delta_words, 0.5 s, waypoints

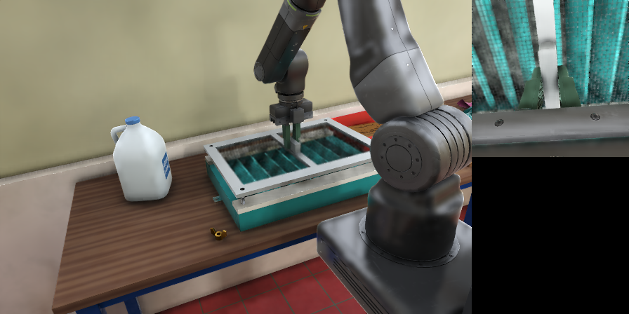R 124 405 861, 0 100 -1, 94 0 33, 17. Base. Camera 533, -4 45 89, 100 9 0

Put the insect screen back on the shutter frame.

R left 1 down 8 away 9 tipaway 0 close 17 B500500500
